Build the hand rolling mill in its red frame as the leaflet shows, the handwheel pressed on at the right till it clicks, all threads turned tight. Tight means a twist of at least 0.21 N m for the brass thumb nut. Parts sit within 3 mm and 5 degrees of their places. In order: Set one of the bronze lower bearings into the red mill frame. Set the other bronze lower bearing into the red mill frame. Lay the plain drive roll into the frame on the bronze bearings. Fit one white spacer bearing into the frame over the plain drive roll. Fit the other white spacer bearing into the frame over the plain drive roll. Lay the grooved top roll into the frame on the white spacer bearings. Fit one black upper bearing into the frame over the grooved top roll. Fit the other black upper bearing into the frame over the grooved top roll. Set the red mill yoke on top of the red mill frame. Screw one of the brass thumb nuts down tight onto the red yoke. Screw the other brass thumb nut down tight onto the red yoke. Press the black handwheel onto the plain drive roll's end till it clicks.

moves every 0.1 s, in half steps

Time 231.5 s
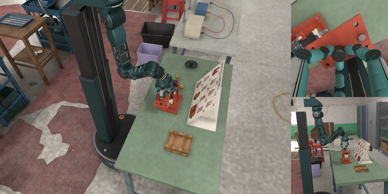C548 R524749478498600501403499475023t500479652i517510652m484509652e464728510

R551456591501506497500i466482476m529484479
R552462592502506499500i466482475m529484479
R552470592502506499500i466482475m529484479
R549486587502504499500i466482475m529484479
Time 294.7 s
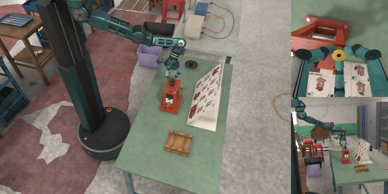C548 R539757523498600500563501578024t500479652i517510652m483510652e485683539

Rt500499500i501500500m499501500
R488498500501500497500t500498500i500500499m498501500
Rt500498499i501500499m498501500
Rt500498499m498501500
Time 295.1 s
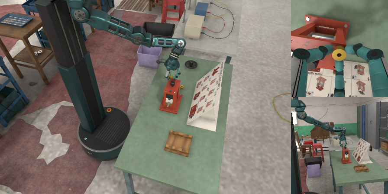C548 R540757523499600500563500578028t500477652i519511652m481511652e484684539

Rm498501500
R487496501500490500500t500500501
R487494501502472499500t500501500
R488494500502448499500
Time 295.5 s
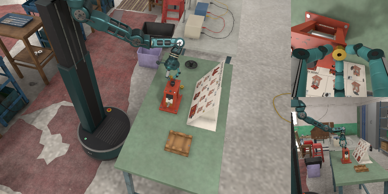C548 R539757523499600501552500586030t500476652i519511652m479512652e482689539

R491498501499422498500
R494500501499408498500t500502501i499499501m502499501
R494502501499422498500t500503501i501501501m503498501
R496502500500448500500t500503501
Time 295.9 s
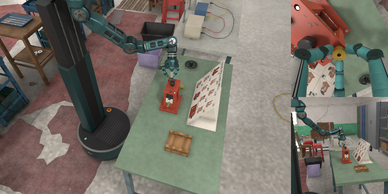C548 R539757523500600500497500600028t500478653i519511652m480511653e471703541

R496504500500474500500m505497500
R496502500500496500500t500506498i492496497m508495496
R495502503500524500500t500514493i481489490m518489489
R494500501500550500500i483490491
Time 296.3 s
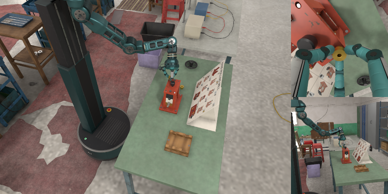C548 R539757523500600501497499600024t500480652i517510652m482510652e471703541

R494500501500576500500t500516492i482490490m520489488
R492498503498592501500t500519490i478487487m524486485
R491496501498580501500t500522488i475485484m526485482
R488496500498558501500t500525486i472484481m529483480
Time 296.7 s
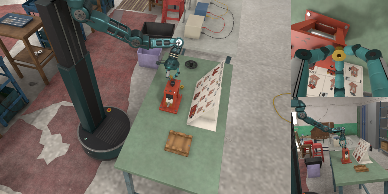C548 R539757523500600500555500583022t500480652i516509651m483510651e481691540

R488496500500532500500t500528483i471483478m532481476
R488494500500512500500t500527484m531481476
hold
Ri470482478m531481476
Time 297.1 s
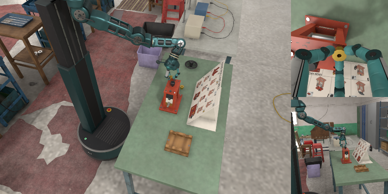C548 R539757523499600500562501578021t500481651i516509651m484509651e484685539

Ri470482478m531481477
hold
Rt500515493i482489490m518489489
Rt500501499i498499499m502499499
Rt500499500i501500500m499500500
Rt500499500m499501500
R487496501500502500500t500499500i501500500m499501500
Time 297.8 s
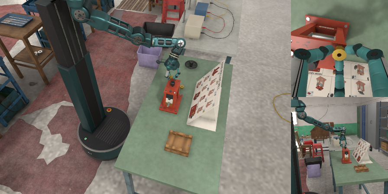C548 R539757523499600500563501578026t500478652i519511652m482510652e484685539

Rt500498500i501501500m498501500
Rt500498499i501501499
Rt500499499
Rt500501500
Rt500500501i501500500m499501500
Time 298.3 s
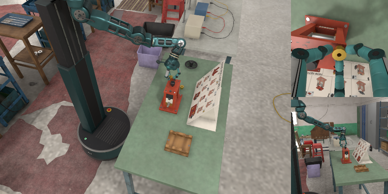C548 R539757523499600500563501577029t500477652i520511651m480511652e484684539

R487498501500490500500t500499501i502501501m498501500
R488496500502470499500
R489496502501444497500t500498500i502501501
R491498501499420498500m499501501
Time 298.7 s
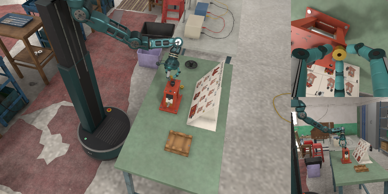C548 R539757523500600501538499592033t500475652i521512652m479512652e479693540

R494498501499404498500
R494498501500396500500
R494500501500394500500
R496502500499394498500
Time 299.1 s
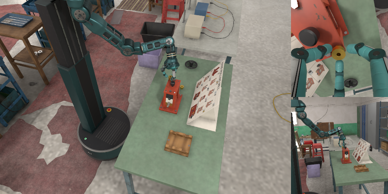C548 R539756523499600501473499596034t500474652i522513652m478513653e467707541

R496502498499394498500
R494502499500394500500
R496502500502404499500t500504500i497498500m505497499
R497502499501428497500
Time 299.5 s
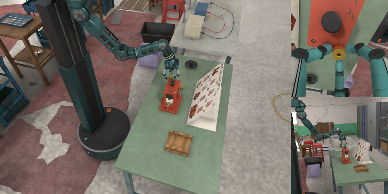C548 R539757523500600500411499546031t500476652i521512652m480512652e458714537

R497502499499464498500t500504501m505497500
R496502500500508500500t500504500i496498500m504498500
R496502500500548500500t500499500m499500500
R497502502500580500500t500499499i496498500
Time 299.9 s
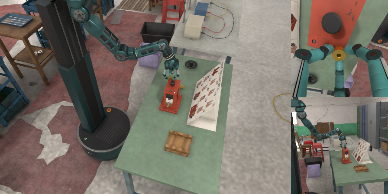C548 R539757523500600500418500558027t500477653i517510652m481511653e457714537

R497502502500598500500t500504499i498499499m504497498
R498500501500606500500t500516494i485491492m518489491
R498498501498606501500t500526488i473484481m530483481
R497498502498606501500t500529484i467481475m535480474
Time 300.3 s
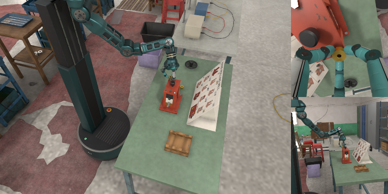C548 R539757523500600501472499596022t500480652i516509652m483510652e466707540

R497498502498604501500
R496496500498600501500
R493496500501592502500t500528483i469482476
R493496500500574500500
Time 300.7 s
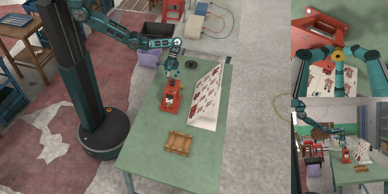C548 R539757524500600501548499588021t500479653i513508651m483510652e478694540

R493496497498554501500i471483477
R490496495498530501500i473484479
Ri473485480m532482476
R487496494502504499500
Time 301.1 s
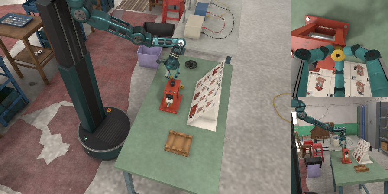C548 R539757524499600500562501578021t500479652i515508651m484509652e484684539

Rt500530483i471483479
hold
Rt500523488i477486484m525485483
Rt500508497i491495496m509494496
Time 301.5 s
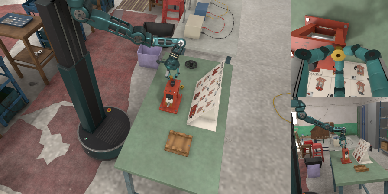C548 R539757523499600500563501578021t500479652i515509651m484509652e485684539

Rt500499500i500500501m499500500
Rt500499500i501500500
Rt500498500i501500500m499501500
Rt500498500i501500499m499501500
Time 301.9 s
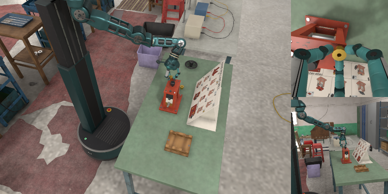C548 R539757523499600500563501577027t500477653i518511652m482510652e485684539

Rt500497500i501501499m498501500
Rt500499500
Ri500500499
hold
R487496501500496500500
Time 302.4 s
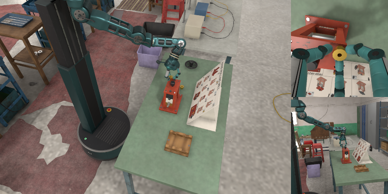C548 R539757523499600500563501577030t500475653i520511651m480511652e485684539

R488494503502478499500
R489494502501458497500
R489498502499432498500
R494498501499410498500t500501500i502501501m501500500
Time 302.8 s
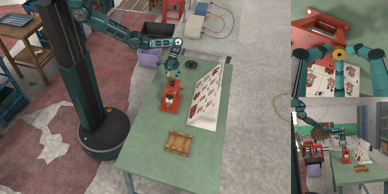C548 R539757523500600501538500593030t500475653i519511651m480511652e478695540

R494500501499414498500t500505500i499499502m504498500
R493502500500436500500t500505500
R496504500500464500500t500505500i497498501m504498500
Rt500500499i495497500m500500499
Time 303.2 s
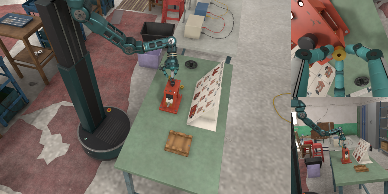C548 R539757523500600500491500600026t500479653i519511653m481511653e470704541

R494502501500514500500i497498499m500500499
R494502501500540500500t500510496i489494494m512493494
R497500502500566500500t500520491i479488487m524486486
R496498500500588500500t500522489i477487484m528484483
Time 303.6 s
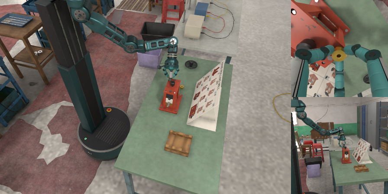C548 R539757523500600501517499599023t500480652i516509652m483510652e474700541

R493498500498586501500t500523489i476486484m527484483
R491496501498568501500t500525487i472484481m529483480
R490496499498542501500t500528484i470483478m532481476
R488496500500518500500t500529483i469482476m533480475
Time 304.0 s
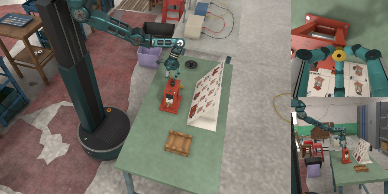C548 R539757523499600500561501579021t500480652i516509651m484509652e484685539

hold
Rm532481476
R488494500500502500500
hold
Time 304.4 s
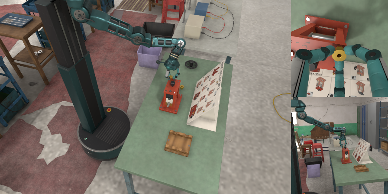C548 R539757523499600500562501578021t500481652i516509651m484509651e484684539

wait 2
Rt500515493i483490490m518489490
Rt500499500i499500500m501500500
Ri501500500m499500500
R487496501t500499500i501500500m499501500
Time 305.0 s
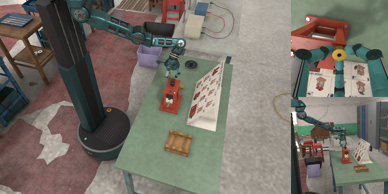C548 R539757523499600500563501578025t500478653i518511652m483510652e485683539

Rt500499499i500500499m498501499
Rt500498499i501501499m498501499
Rt500497499i502501499m497502500
Rt500498500
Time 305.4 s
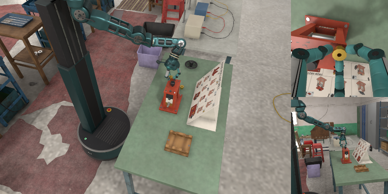C548 R539757523499600500563501577030t500476652i520512651m480511651e485684539

R487496501500490500500
R487496501502476499500i501501501
R487498501501456497500m499501501
R491500501499436498500t500499501i501501501
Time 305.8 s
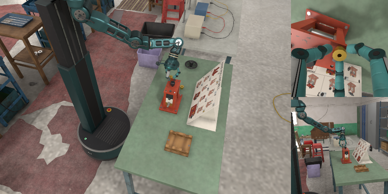C548 R539757523500600501549500587032t500475652i522512652m479512652e480692540

R494500501499434498500
R494498501500450500500m499501500
R494500501500470500500
hold
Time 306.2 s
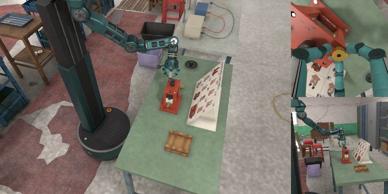C548 R539757523499600501514500599034t500474653i522513652m478513652e473700541

hold
hold
Rt500506500i496498500m504498500
hold
Rt500506500i496498500m504498500
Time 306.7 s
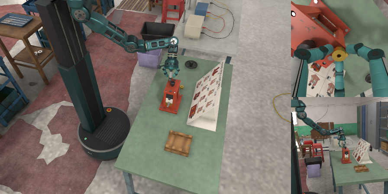C548 R539757523500600500513500599029t500478653i520511652m480512653e473700541

Rt500501499i496498500m504497500
Ri496498500m501500500
Ri496498500
Rt500516493i483490490m518490490
Rt500527486i471483479m532482478
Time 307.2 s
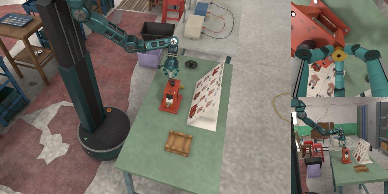C548 R539757523500600500513500599023t500480652i516509652m482510652e473700541

R496500500500508500500t500529484i468482475m534480475
R496498500500522500500
R496498500499536498500
R494496501499542498500t500531481i466480471m536479471
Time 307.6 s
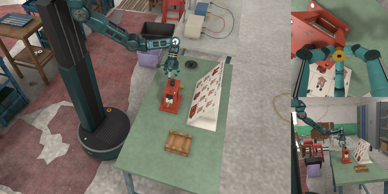C548 R539757523500600500530500595021t500481652i516509652m482510652e475698541

R494496501500544500500t500533478i462478465m539477465
R494496501500544500500t500537475i460477461m543475460
R496496498500542500500i462478464
R495496496500536500500
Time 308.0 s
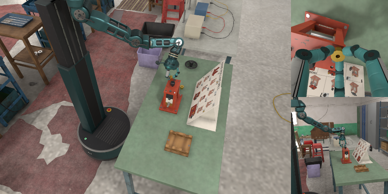C548 R539757523499600500556500583021t500481652i514508651m482510652e481690540

R492496495500526500500t500538474i463479465
hold
Ri461477463m542475460
hold
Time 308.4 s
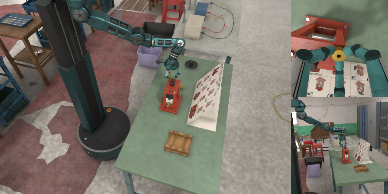C548 R539757523499600500562500578021t500481652i515509651m483510652e484686539

hold
Rt500520489i477487485m525485484
Rt500501500i499500500m501500500
Rt500499500i501500500m499500500
R490496499500502500500t500499500m499501500
Rt500499499i500500499m499501499
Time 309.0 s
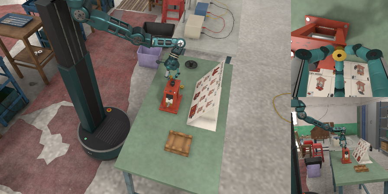C548 R539757523499600500563500578026t500479652i518510652m481511652e484685539

Rt500498499i500500499m498501500
Rt500497499i501500499m497502500
R487496501
Rt500499500
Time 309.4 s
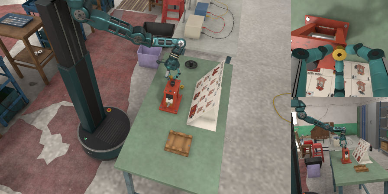C548 R540757523499600500563500578031t500476651i520511651m479512652e484684539

hold
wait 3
R487476501t500497500i503502500m497502500
R489458502499496498500t500496501i504503501
R494464506499484498500
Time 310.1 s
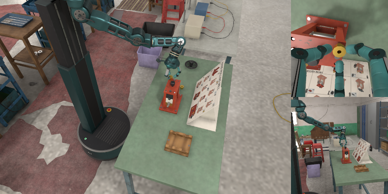C548 R539753523500600500562500578035t500474652i521512651m477514652e483687539

R502480511500470500500i503502501
R512490516500456500500t500499500
R520496521500446500500
R522498524500440500500
